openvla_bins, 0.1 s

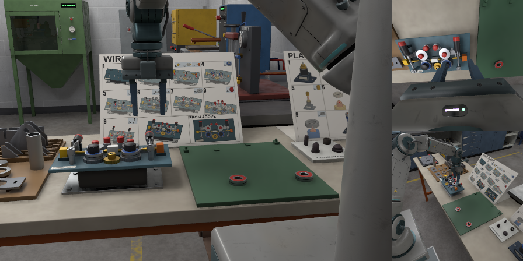R -108 -48 900, 0 96 28, 99 -4 14, 51. Base. Camera 358, -1 -96 -27

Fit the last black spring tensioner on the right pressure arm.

129 122 121 128 128 128 117 128 128 128
